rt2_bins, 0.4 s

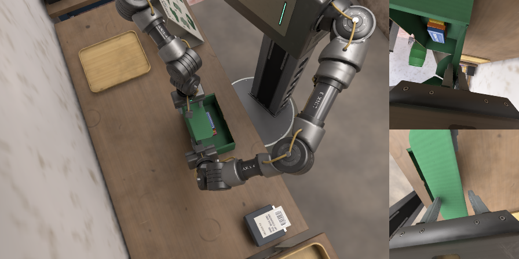R 461 -2 227, 0 0 -100, 91 -41 0, 65. L 521 89 162, -35 -79 -50, 91 -41 0, 8. Base. Camera 726 422 1325, -19 -30 -94, -74 66 -6

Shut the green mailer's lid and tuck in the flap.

0 128 128 128 128 128 128 104 128 131 129 127 127 130 145 128 128 128
